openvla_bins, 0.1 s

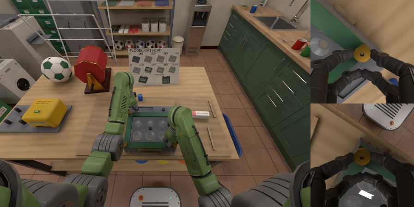R 94 205 680, -1 62 79, -84 43 -34, 21, tips 18 -18 146, 18 19 146, -18 6 142, -18 -5 142. L -150 43 808, 0 62 79, -65 -60 47, 21, tips 18 18 146, 18 -19 146, -18 -6 142, -18 5 142. Base. Head 0 52. Camera 786, 0 -62 -79

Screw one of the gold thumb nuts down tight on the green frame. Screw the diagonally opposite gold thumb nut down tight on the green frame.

131 128 129 128 154 162 13 128 127 129 128 129 129 128 129 129 128 127 129 129 130 126 128 156 163 12 128 129 129 128 127 129 128 127 129 128 129 129 128 128 128 128 128
